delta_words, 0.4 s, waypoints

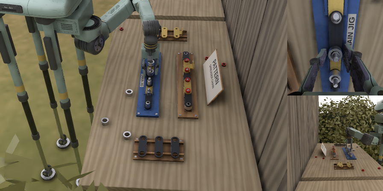R 28 1082 1341, 0 100 0, -100 0 6, 43. Base. Camera 1125, 0 68 73, 100 1 0

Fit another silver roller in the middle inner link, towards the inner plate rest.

R left 3 up 42 near 3 tipaway 0 B500500500
